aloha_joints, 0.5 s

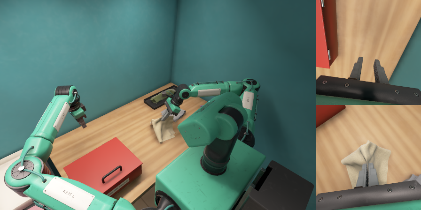R joints 110 72 -108 126 102 -56 -13, 500 -245 102, 24 48 -85, 89 -45 1, 3. L joints 98 29 -86 74 -80 93 -44, 704 154 163, 1 -14 -99, 100 1 1, 27. Torso joints 543. Base. Camera -63 374 841, 56 -56 -61, -69 -72 3
[1.718, 0.512, -1.501, 1.284, -1.394, 1.629, -0.772, 0.24, 1.923, 1.258, -1.889, 2.196, 1.780, -0.969, -0.229, 0.03, 0.543, 0.000, 0.000, 0.000]

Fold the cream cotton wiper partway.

[1.718, 0.511, -1.501, 1.283, -1.394, 1.629, -0.772, 0.24, 2.038, 1.165, -1.835, 2.155, 1.807, -1.027, -0.008, 0.03, 0.543, 0.000, 0.000, 0.000]
